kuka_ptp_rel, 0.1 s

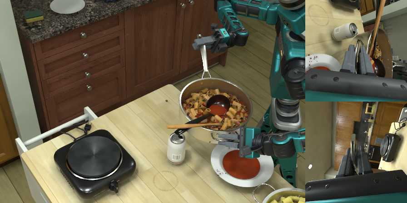R joints 85 28 -91 136 -12 -74 -17, 424 56 305, 81 57 12, 27 -18 -95, 14. L joints 64 137 -83 124 -7 36 -33, 301 453 208, 81 -39 -43, 8 -66 75, 11. Torso joints 248. Camera 417 1428 1241, 9 -73 -67, -99 -15 2

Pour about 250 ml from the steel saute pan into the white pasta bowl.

R: PTP_REL {A1 -0.15, A2 -0.11, A3 0.47, A4 -3.10, A5 0.87, A6 2.58, A7 0.87}
R: GRIP(0.5)
L: PTP_REL {A1 -2.97, A2 -2.78, A3 3.84, A4 -2.17, A5 -0.72, A6 -0.65, A7 2.32}
L: GRIP(0.0)
